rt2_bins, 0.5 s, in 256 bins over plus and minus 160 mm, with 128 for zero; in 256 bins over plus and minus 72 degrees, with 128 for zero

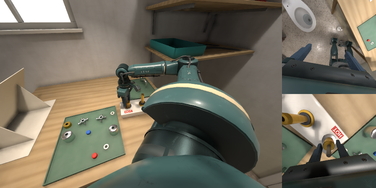R 367 -415 901, 0 0 -100, -23 97 0, 46. L 307 281 1163, 0 0 -100, 0 -100 0, 110. Base. Head -61 38. Camera 72 -75 1308, 39 -69 -61, -87 -49 0

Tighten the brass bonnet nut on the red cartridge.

0 128 128 128 128 128 125 255 128 128 128 128 128 128 0 128 128 128 128 128
